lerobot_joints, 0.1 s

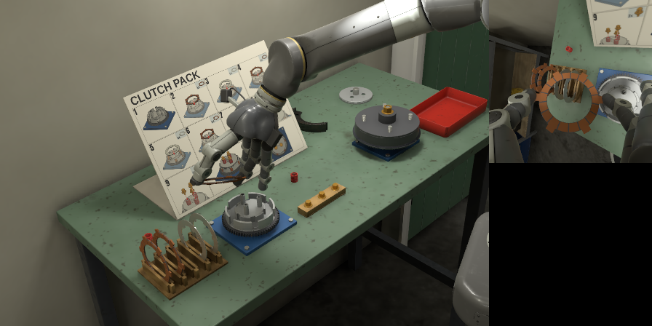R joints -7 8 -1 109 24 45 79, 637 160 170, 42 41 -81, -19 -83 -52, 107, tips 0 -68 176, 30 113 166, 0 63 178, -30 113 166. Torso joints 623. Base. Camera 56 1055 897, 42 -72 -55, -88 -46 -7
{"j1.pos": -6.9, "j2.pos": 8.0, "j3.pos": -1.2, "j4.pos": 108.9, "j5.pos": 23.8, "j6.pos": 45.3, "j7.pos": 78.6, "grip.pos": 71, "thumb_x.pos": 0.0, "thumb_y.pos": -68.0, "thumb_z.pos": 175.8, "index_x.pos": 30.3, "index_y.pos": 112.9, "index_z.pos": 166.4, "middle_x.pos": 0.0, "middle_y.pos": 62.7, "middle_z.pos": 177.7, "ring_x.pos": -30.3, "ring_y.pos": 112.9, "ring_z.pos": 166.4, "t1.pos": 622.7, "forward.pos": 0.0, "left.pos": 0.0, "turn_left.pos": 0.0}

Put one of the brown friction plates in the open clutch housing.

{"j1.pos": -3.3, "j2.pos": 6.1, "j3.pos": 0.4, "j4.pos": 114.7, "j5.pos": 31.1, "j6.pos": 39.3, "j7.pos": 57.1, "grip.pos": 61, "thumb_x.pos": 0.0, "thumb_y.pos": -65.5, "thumb_z.pos": 176.1, "index_x.pos": 30.3, "index_y.pos": 112.8, "index_z.pos": 166.5, "middle_x.pos": 0.0, "middle_y.pos": 58.0, "middle_z.pos": 177.8, "ring_x.pos": -30.3, "ring_y.pos": 112.8, "ring_z.pos": 166.5, "t1.pos": 622.7, "forward.pos": -0.2, "left.pos": 0.0, "turn_left.pos": 0.0}
